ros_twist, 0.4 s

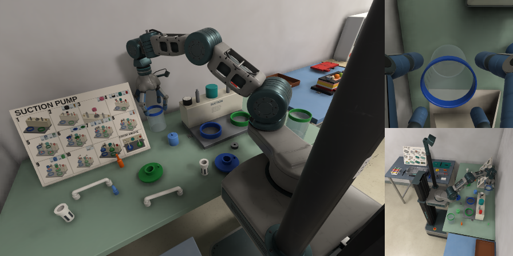R 646 249 128, -1 0 -100, -72 70 0, 99, tips 0 -58 158, 60 0 158, 0 60 158, -59 0 158. Base. Camera -130 376 534, 75 -30 -59, -43 -90 -9

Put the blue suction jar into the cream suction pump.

twist: {linear: {x: -0.001, y: 0.000, z: -0.047}, angular: {x: 0.00, y: 0.00, z: 0.00}}
gripper: {position: 0.084}
thumb: {thumb_x: 0.000, thumb_y: 0.019, thumb_z: -0.001}
index: {index_x: -0.018, index_y: 0.000, index_z: 0.000}
middle: {middle_x: 0.000, middle_y: -0.017, middle_z: 0.000}
ring: {ring_x: 0.017, ring_y: 0.000, ring_z: 0.000}
cmd_vel: {linear: {x: 0.000, y: 0.000}, angular: {z: 0.000}}
